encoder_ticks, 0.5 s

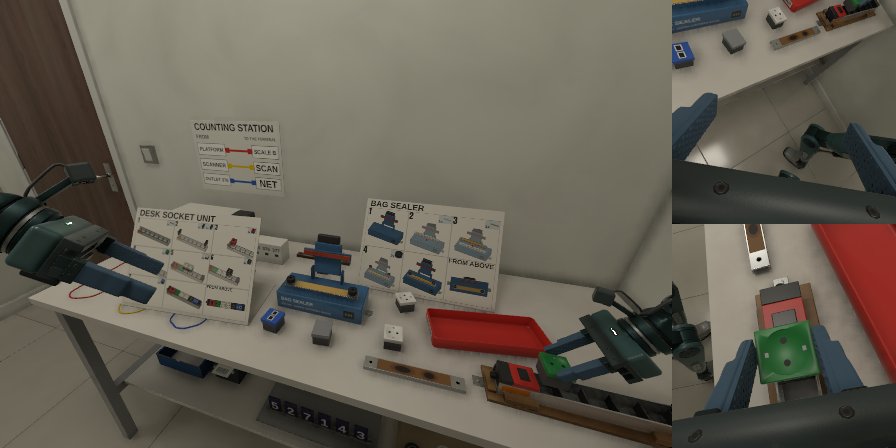R joints 84 81 -105 72 -39 67 -95, 443 -472 107, 26 62 -74, 92 -38 0, 48. L joints 58 58 -27 102 -68 89 -17, 455 225 342, 15 -74 -66, -89 -40 24, 110. Torso joints 402. Base. Camera 121 -9 564, 91 -8 -41, -9 -100 0
3000,2971,855,2870,1604,2806,969,48,2713,2705,1740,3209,1274,3066,1854,110,402,0,0,2048

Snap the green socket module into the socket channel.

2978,2955,850,2853,1617,2797,955,42,2713,2705,1740,3209,1274,3066,1854,110,402,0,0,2048
